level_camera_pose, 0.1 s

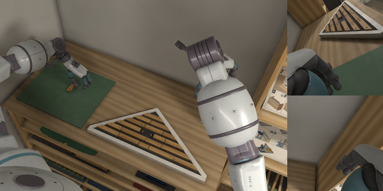R 265 824 728, 0 100 0, 78 0 62, 119, tips 21 -14 152, 30 130 154, 6 130 155. L -299 1323 1139, 0 100 -1, -96 0 29, 25, tips 22 -35 154, 33 -81 155, 9 -81 154. Base. Camera 1391, 3 78 63, 100 -3 0
R566706432500600500578500562119t500500500i500500500m500500500 L425831535500600499404500529025t500500500i500500500m500500500 B500500500

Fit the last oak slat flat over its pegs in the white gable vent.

L418831541499600500407499538025
